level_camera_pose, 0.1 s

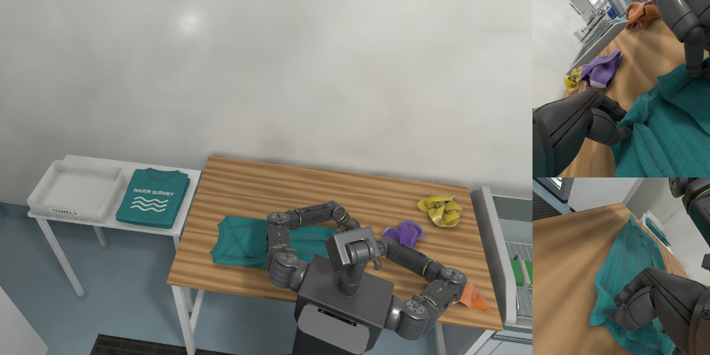R 423 1633 1051, -2 100 1, -96 -2 27, 2, tips 12 22 104, 17 37 104, 4 38 105, -11 39 103, -24 40 92. L 444 1633 1208, 2 100 0, -100 2 -1, 3, tips 13 -30 105, 21 -47 105, 5 -46 105, -11 -43 103, -23 -42 92. Base. Camera 1651, 2 72 69, 100 -3 0
R606908513498600501404498527002t500500500i500500500m500500500r500500500l500500500 L611908552502600500400502499003t500500500i500500500m500500500r500500500l500500500 B500500500

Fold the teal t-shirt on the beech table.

R605906513499600500404499527000t504531487i498485491m500492495l500501500 L611906552503600500400503500000t504468483i495515492m500510495r501503499
